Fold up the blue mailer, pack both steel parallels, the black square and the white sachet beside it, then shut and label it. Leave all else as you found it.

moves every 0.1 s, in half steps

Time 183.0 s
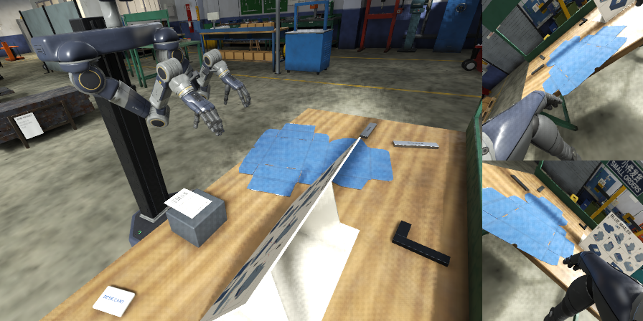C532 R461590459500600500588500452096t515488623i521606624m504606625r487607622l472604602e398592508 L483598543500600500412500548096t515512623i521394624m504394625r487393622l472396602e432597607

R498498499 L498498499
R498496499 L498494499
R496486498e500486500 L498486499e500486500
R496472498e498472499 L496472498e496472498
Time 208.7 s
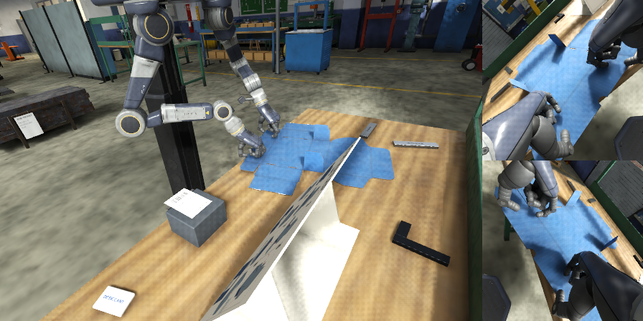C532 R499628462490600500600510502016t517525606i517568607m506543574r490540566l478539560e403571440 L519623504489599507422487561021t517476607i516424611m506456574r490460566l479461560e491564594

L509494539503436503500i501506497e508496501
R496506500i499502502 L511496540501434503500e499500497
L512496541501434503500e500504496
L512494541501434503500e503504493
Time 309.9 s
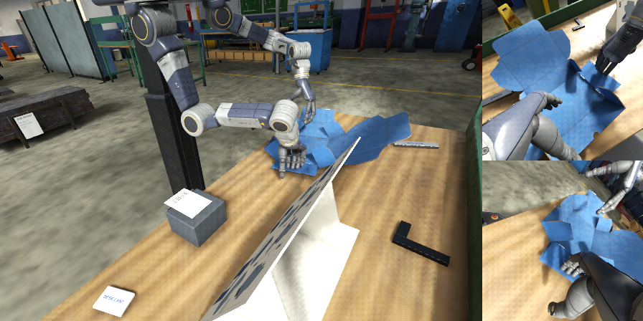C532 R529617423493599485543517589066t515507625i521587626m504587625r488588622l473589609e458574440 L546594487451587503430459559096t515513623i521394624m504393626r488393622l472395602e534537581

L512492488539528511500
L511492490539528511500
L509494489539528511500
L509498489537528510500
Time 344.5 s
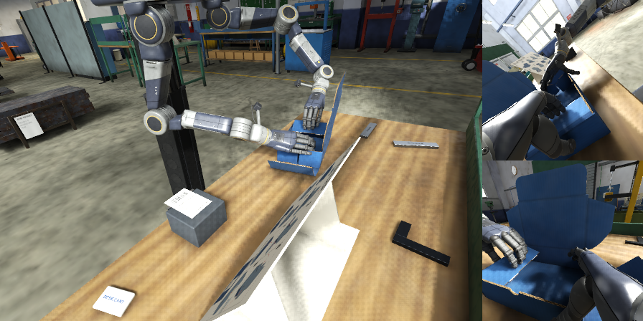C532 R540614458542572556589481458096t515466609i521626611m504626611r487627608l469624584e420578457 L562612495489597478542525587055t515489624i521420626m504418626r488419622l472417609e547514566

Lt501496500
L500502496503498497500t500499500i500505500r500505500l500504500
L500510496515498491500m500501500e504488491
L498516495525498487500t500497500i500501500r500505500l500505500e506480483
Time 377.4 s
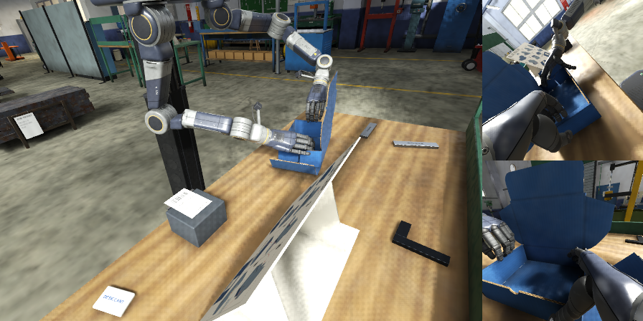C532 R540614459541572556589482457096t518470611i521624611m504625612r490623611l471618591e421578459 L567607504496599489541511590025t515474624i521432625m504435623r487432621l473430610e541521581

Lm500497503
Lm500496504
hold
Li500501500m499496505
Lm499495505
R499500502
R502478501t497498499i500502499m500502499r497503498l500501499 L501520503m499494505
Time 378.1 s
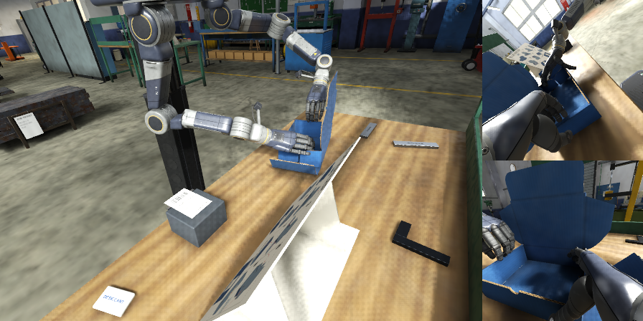C532 R540614459541572556589483457096t517471612i521624611m504625612r490623611l471618591e421578459 L567607504496599489541512590025t515474624i521433625m504435624r487432621l473430610e541521582

R499448497t498495496i500504497m500504497r497506495l499505494 Lm499493505
R491420491500500500500t499494496i500505497m500504497r499507494l499505495 Lm499492505
R480418482494498504500t500496497i500503498l499504495 Lm499491506
R475432473487496509500l499504495 Lm499491506
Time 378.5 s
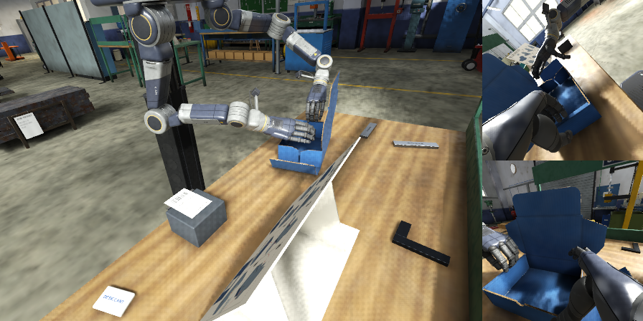C532 R538599457540573556589483458096t515465608i521629608m504629610r488629606l470622587e420578460 L567607504496599489541512590024t515474624i521433625m504435624r487432621l473430610e541521582

R471452463479496517500 Lm499490506
R467470452470494522500
R463480446466492526500
R461484445464492527500 Lm500490505
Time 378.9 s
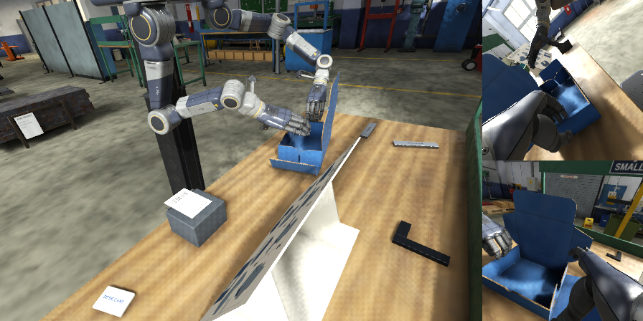C532 R529592446525588540593489465096t515465607i521629608m504629609r488630605l469625584e424579459 L567607504496599489541512590025t515474624i521433625m504434625r487432621l473430610e540521582

R463488446464492527500 Lm500489505
R463488446464490527500
R463488446464490527500
R460486447463492525500 Lm500503498
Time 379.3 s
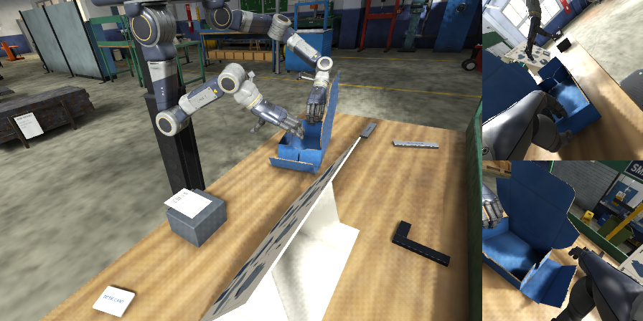C532 R521590433504599515596500472096t515465607i521629608m504629609r488630605l469625584e432580456 L567610504496599490541511590030t515474624i521433625m504424630r487432621l473430610e541522581

R465488460471494520500 Lm500508496
R481494483 L495496502m500507496
R495498496497498503500
hold
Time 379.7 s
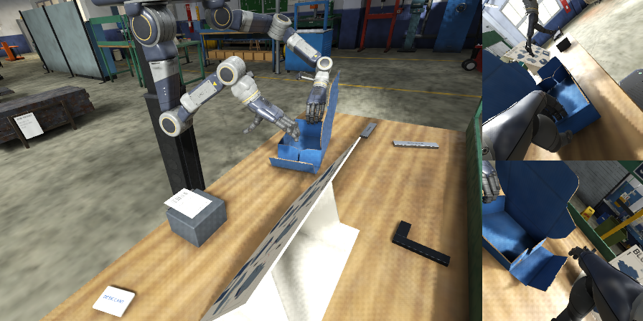C532 R516588427495600502597505475096t515465607i521629608m504629609r488630605l469625584e434580455 L567609504496599491541510591026t515474624i521433625m504432625r487432621l473430610e541522581

R500502500 Lm500501500
hold
hold
R496502500 L497498501
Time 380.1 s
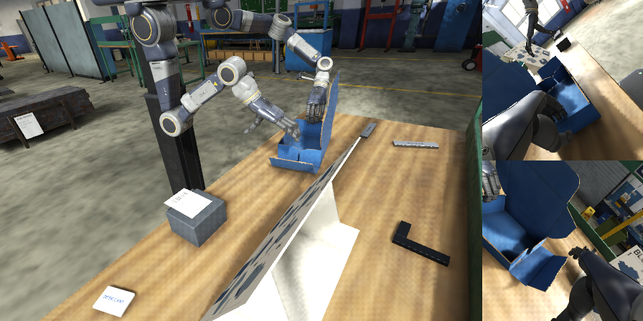C532 R516589427495600502597505475096t515465607i521629608m504629609r488630605l469625584e434579455 L567609504496599491541510591026t515474624i521433625m504433625r487432621l473430610e541522581

hold
R497500501 L497498501
hold
hold
R497508488498500495500t500503504i500496504m500496504r500496504l501497503 L493516490508502497500t500496500i500504500m500505500r500503500l499504500
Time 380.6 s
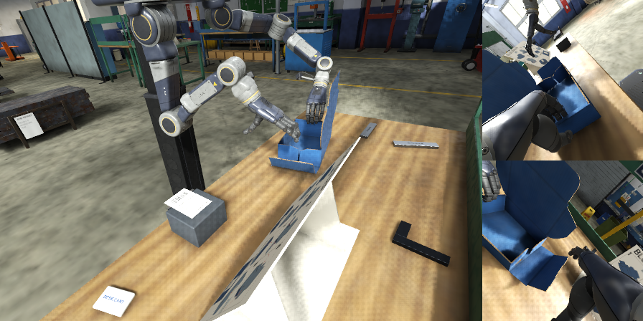C532 R516589427495600502597505475096t515465607i521629608m504629609r488630605l469625584e434579455 L567609505496599491541510591026t515474624i521433625m504433625r487432621l473430610e541522581

R497518477496502489500t500510509i500488510m500488510r500488510l502491510 L490532484513502495500i500505500r500504500l499505500
R497522472497502488500t500512509i500487510m500488510r500488510l502492509 L491536485514502493500t500496500i500505500m500506500r500504500l500506500
R496522474497502488500t500510506i500485509m500487508r500487509l501492508 L494534493512502492500t500496500i500505500m500506500r500504500l500506500
R496522479496502489500t500506503i500486508m500486507r500486507l501489509 L496520498506500496500t500496500i500505500m500506500r500504500l500506500
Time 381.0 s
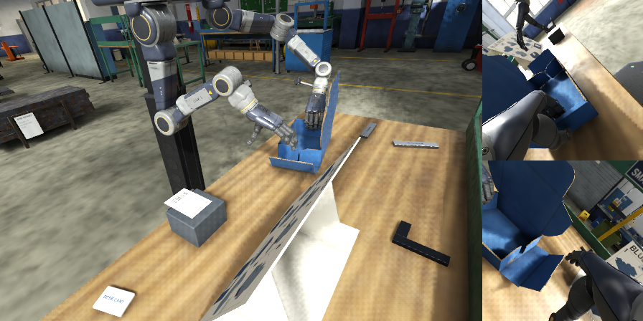C532 R516593422503600499596497474096t515477617i521614619m504616620r488616617l471615594e428579458 L566617502500600501543499590014t515469624i521439625m504440626r487437621l472437610e543522575

R496526485497500492500t500504502i500488506m500487505r500486505l501489508 Lt500496500i500505500m500506500r500504500l500506500
R495530491t500503502i500488504m500488503r500488503l500491506 Lt500496500i500506500m500506500r500504500l500506500
R496532494t500506503i500489501m500490501r500489501l500489506 L497500501t500501500i500506500m500500499r500504500l500506499
R496534494t500508504i500488500m500488500r500488500l500493504 L498506499503500499500t500496499i500502499m500502499r500507500l500505499
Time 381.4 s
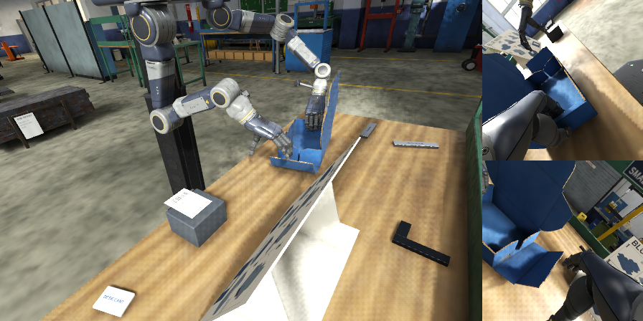C532 R516600419507600498596493474096t515482620i521598626m504599625r488599622l472602604e424579460 L566618502500600501543499590007t515467625i521445626m504444626r487442621l472445609e543522575

R497534497t500512504i500489500m500488500r500489500 L498510499505500498500t501486496i500505497m500504498r500508500
R498534499t500512503i500488500m500488500r500488500l500498501 Lt502478492i499508496m500507497l501501500
R499532502t500509501i500495500m500489500r500490500l501491503 Lt502476490i499509496r501503499
R499532502t500512500i500496500m500495500r500495500 Lt502476490i499510496m501506497r501505498
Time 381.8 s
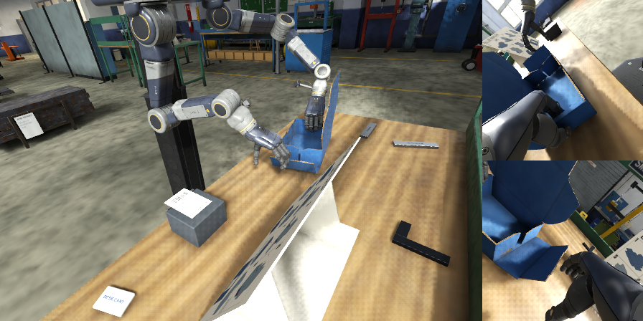C532 R516607419507600498596493474072t515497625i521584625m504584625r488584622l472595607e422578461 L566619502501600504543496590004t515465624i521446625m504446625r487447622l473447609e543522573

R498534504t500511500i500496500m500497500r500497500l500492502 Lt502477491l500501500
R498534504t500511500l500492501 Lr501504498
R502526505t500501500i500499500m500498500 Lr501505498
R509494519501498498500t500507500i500495500m500497500l500497500
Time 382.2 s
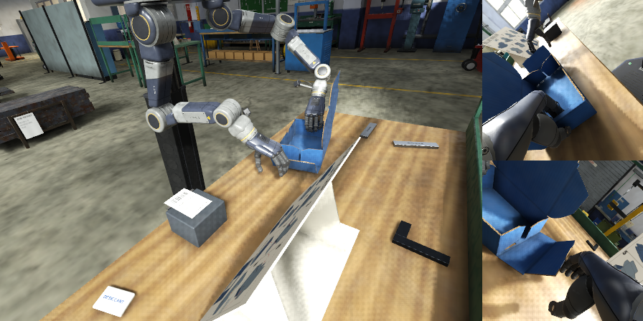C532 R516614420507600498596493474057t515508625i521580625m504581625r488581622l473583609e420578462 L566619502502600504543496590004t515465624i521446625m504446625r487447622l472447609e543522573

R514462533499496497500t500504500i500499500m500499500
R518452539497490497500t500504500i500501500m500501500
R519454539498482495500t500502500m500501500
R521460540501478494500
